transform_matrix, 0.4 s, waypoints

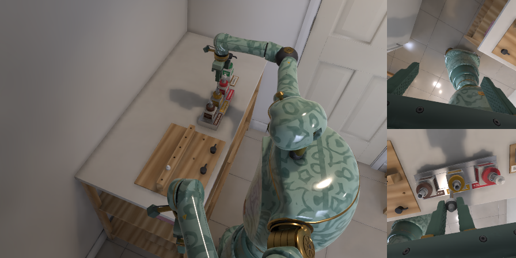R 325 -637 242, 0 1 -100, -25 -97 -1, 19. L 350 218 409, 0 0 -100, 0 -100 0, 110. Base. Camera 300 562 1292, 7 -63 -77, -99 -15 3
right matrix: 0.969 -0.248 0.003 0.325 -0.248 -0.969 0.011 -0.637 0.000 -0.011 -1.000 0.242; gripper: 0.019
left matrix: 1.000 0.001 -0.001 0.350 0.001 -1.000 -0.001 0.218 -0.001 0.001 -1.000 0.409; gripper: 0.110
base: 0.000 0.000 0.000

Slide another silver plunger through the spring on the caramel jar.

right matrix: 0.969 -0.248 0.008 0.320 -0.248 -0.969 0.005 -0.650 0.007 -0.007 -1.000 0.231; gripper: 0.014
left matrix: 1.000 0.001 -0.002 0.350 0.001 -1.000 -0.001 0.218 -0.002 0.001 -1.000 0.408
